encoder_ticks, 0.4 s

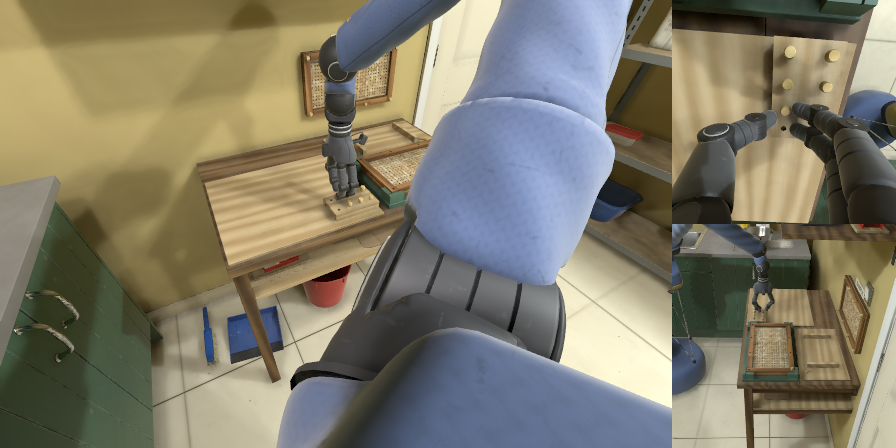R joints 7 127 -38 120 -48 18 -32, 413 -734 64, 0 0 -100, -81 59 0, 17, tips 0 -20 177, 15 19 178, -15 19 178. Torso joints 559. Base. Head -63 42. Camera 90 -83 582, 34 -66 -67, -89 -45 0
2129,3487,1612,3408,1506,2256,1683,17,0,-20,177,15,19,178,-15,19,178,559,0,0,2048,1332,2523

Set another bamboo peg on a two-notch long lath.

2127,3481,1609,3408,1508,2246,1683,17,0,-21,176,15,20,178,-15,19,178,559,0,0,2048,1332,2523
